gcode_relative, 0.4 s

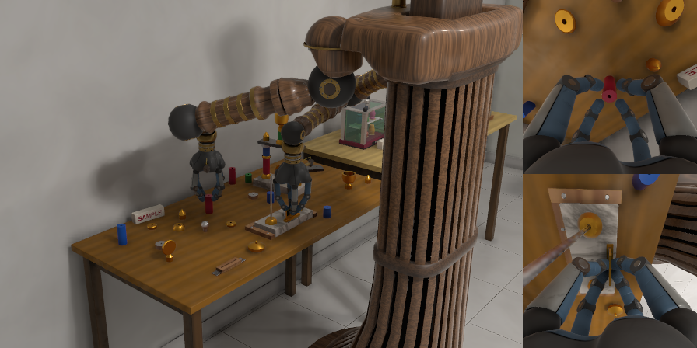R 409 0 789, 0 0 -100, -72 69 0, 7, tips 0 -13 179, 14 0 179, 0 14 179, -13 0 179. L 722 112 793, 0 1 -100, 0 100 1, 41, tips 0 30 179, 30 0 178, 0 -30 179, -30 0 179. Base. Camera -878 1619 1713, 62 -70 -36, -75 -66 -1

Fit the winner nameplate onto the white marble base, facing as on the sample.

T1 G91 G1 X0.3 Y-0.1 Z-8.4 A0.0 B0.0 C0.0 S0.0
T2 G91 G1 X0.8 Y-0.4 Z-13.5 A-0.4 B-0.2 C-0.1 S41.0
